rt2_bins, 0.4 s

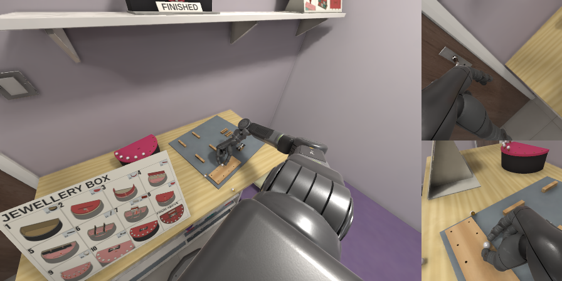R 308 -438 36, -37 52 -77, 81 58 0, 7, tips 15 32 124, 16 62 125, 7 45 63, -10 43 56, -22 41 51. L 658 376 281, -1 0 -100, -89 45 1, 96, tips 15 13 123, 23 -104 125, 6 -106 126, -10 -40 66, -21 -39 59. Base. Head -47 43. Camera 60 -62 629, 48 -53 -70, -73 -68 2

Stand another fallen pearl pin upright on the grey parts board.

0 132 135 143 107 114 107 232 128 126 128 128 129 128 127 127 135 128 126 134 128 126 133 128 128 128 128 128 128 0 128 128 128 128 128 128 128 128 128 128 128 128 128 128 128 128 128 128 128 128
